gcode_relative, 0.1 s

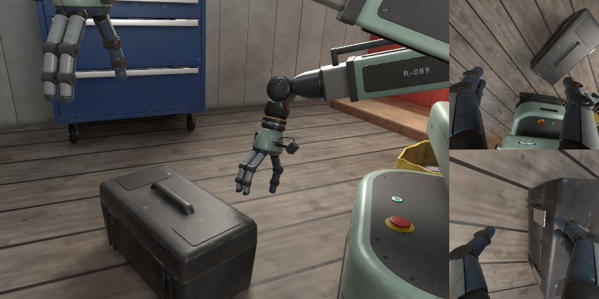R 505 -86 200, 7 33 -94, 41 85 33, 99, tips 0 -58 146, 12 58 147, -12 58 147. L 664 267 512, 0 0 -100, 14 -99 0, 126, tips 0 75 145, 12 -74 147, -12 -74 147. Camera 300 659 613, 35 -86 -38, -92 -38 3

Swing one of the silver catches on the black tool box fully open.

T1 G91 G1 X-0.1 Y0.7 Z-0.4 A0.0 B0.0 C0.0 S99.7
